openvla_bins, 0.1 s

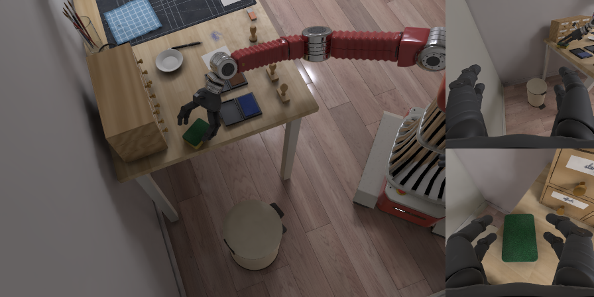R -94 -65 1300, -41 84 36, -78 -52 33, 89, tips 18 -53 146, 18 52 146, -18 52 146, -18 -52 146. L 574 91 934, -92 31 26, -12 -82 56, 126, tips 18 74 147, 18 -74 147, -18 -74 147, -18 74 147. Camera 1945, -9 -43 -90

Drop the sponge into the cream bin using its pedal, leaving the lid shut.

126 133 131 128 128 128 147 128 128 128 128 125 128 128 125 128 128 131 128 128 128 128 128 128 128 255 128 128 128 128 128 128 128 128 128 128 128 128
